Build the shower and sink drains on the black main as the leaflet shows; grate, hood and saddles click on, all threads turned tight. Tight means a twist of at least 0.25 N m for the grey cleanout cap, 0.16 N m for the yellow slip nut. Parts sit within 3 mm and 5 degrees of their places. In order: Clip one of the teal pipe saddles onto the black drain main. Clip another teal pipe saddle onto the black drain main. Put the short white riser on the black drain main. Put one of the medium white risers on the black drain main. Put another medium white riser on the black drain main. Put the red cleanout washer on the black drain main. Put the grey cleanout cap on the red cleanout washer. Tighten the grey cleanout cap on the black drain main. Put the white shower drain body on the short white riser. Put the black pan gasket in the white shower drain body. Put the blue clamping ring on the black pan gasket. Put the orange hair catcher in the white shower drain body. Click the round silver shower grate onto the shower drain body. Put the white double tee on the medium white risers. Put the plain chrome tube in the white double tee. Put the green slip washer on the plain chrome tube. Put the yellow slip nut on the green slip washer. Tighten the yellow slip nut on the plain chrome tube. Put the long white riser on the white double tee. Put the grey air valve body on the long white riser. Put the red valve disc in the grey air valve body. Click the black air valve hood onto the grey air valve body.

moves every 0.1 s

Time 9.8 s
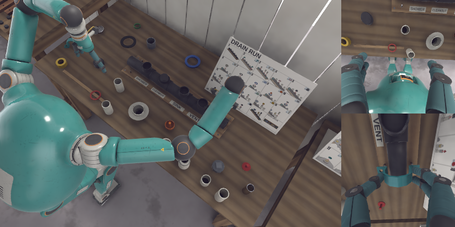C563 R558751376500600499562501579058t500462645i512537646m488537646e512715323 L416708416500600500579500438126t500575645i512426647m488426647e358669458

R500520501
R500515501t500520496
R500513501
R500512500
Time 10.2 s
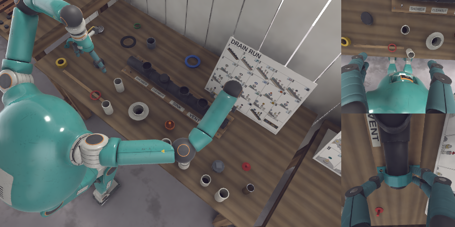C563 R558759377500600500561501579057t500462645i512537646m488537646e512718321 L416708416500600500579500438126t500575645i512426647m488426647e358669458

R500512500
R500512500
R501514500
R501515500
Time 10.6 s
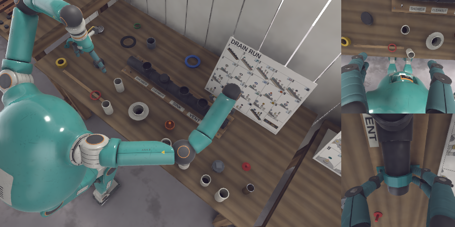C563 R558763376500600500561500579057t500462645i512536646m488536646e512720320 L416708416500600500579500438126t500575645i512426647m488426647e358669458

R501518500
R501518500499500500500
hold
R502512500
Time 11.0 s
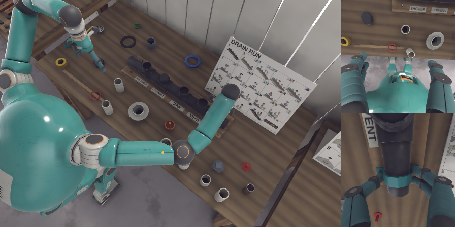C563 R558764377500600500561500579058t500462645i512536646m488536646e512721320 L415708416500600500579500438126t500575645i512426647m488426647e358669458

R502506500
R502501499
R502497499
R502497499
